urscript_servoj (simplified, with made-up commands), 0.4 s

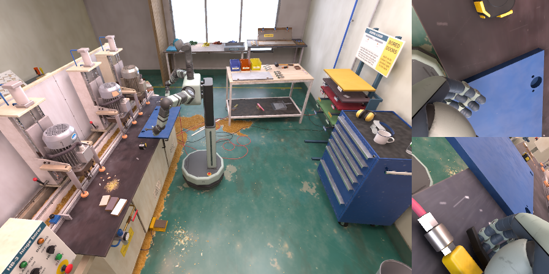R joints 85 59 12 45 -41 -67 -105, 394 -504 855, 0 1 -100, 12 99 1, 43, tips 16 8 105, 18 66 105, 4 61 105, -10 59 101. L joints 131 58 -15 113 -25 -22 69, 414 271 964, 45 -89 -5, 2 -4 100, 51, tips 12 -9 104, 18 -73 105, 3 -74 105, -10 -73 102. Torso joints 819. Base. Camera -118 1810 2047, 3 -79 -61, -100 0 -4
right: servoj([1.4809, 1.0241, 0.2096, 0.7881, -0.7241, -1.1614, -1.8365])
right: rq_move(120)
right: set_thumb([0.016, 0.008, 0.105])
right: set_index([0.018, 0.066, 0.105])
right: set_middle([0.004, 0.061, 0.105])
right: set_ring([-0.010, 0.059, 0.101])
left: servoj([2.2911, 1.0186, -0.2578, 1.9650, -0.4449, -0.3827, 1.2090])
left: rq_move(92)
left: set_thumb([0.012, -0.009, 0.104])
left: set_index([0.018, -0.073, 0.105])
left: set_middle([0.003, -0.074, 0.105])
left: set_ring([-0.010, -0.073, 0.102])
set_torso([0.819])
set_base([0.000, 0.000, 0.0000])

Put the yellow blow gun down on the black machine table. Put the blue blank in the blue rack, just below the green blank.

right: servoj([1.5089, 1.0257, 0.1786, 0.8078, -0.7345, -1.1496, -1.8227])
right: rq_move(74)
right: set_thumb([0.011, 0.006, 0.104])
right: set_index([0.018, 0.080, 0.105])
right: set_middle([0.004, 0.078, 0.104])
right: set_ring([-0.010, 0.080, 0.102])
left: servoj([2.2903, 1.0268, -0.2523, 1.9792, -0.4449, -0.3447, 1.2150])
left: rq_move(146)
left: set_thumb([0.012, -0.013, 0.104])
left: set_index([0.018, -0.066, 0.105])
left: set_middle([0.003, -0.066, 0.105])
left: set_ring([-0.010, -0.067, 0.102])
set_base([0.000, 0.000, -0.0002])
